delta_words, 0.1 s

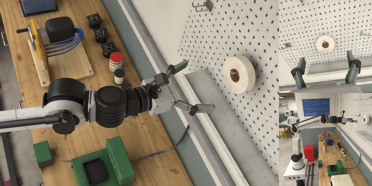R 234 655 483, 92 8 38, 38 0 -92, 126. Camera 1484, 9 82 56, 99 -11 0

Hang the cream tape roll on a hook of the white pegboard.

R left 20 near 8 tipaway 0
